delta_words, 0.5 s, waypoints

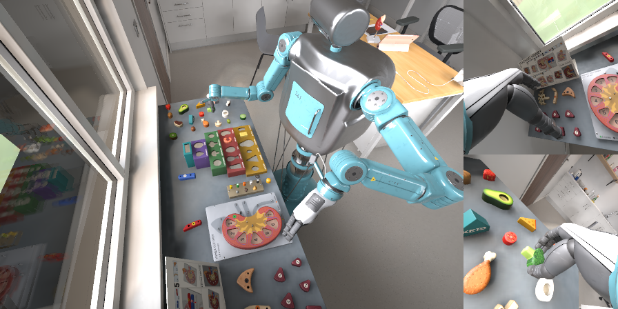R -164 965 1130, 0 100 0, -27 0 96, 39, tips 15 19 125, 24 72 126, 6 73 125. L 176 658 253, 0 100 0, 74 0 68, 96, tips 15 12 123, 21 -106 124, 4 -106 125. Base. Camera 1032, -3 79 61, 100 4 0

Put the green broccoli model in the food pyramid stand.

R right 3 up 25 near 63 ccw 36 close 15t500510499i499495498m500494498 L right 0
